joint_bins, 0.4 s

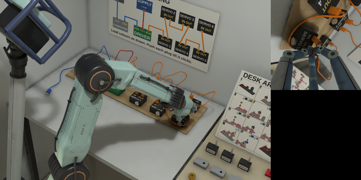R joints 29 1 115 67 26 -83, 523 -180 80, 68 0 -74, 74 2 68, 17, tips 0 -21 144, 12 -7 143, -11 -8 143. Torso joints 55. Base. Camera -607 -607 1152, 66 40 -64, 56 -83 5

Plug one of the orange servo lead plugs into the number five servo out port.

128 130 130 136 126 120 54 128 128 128 128 128 128 128 128 128 128 128 128 128
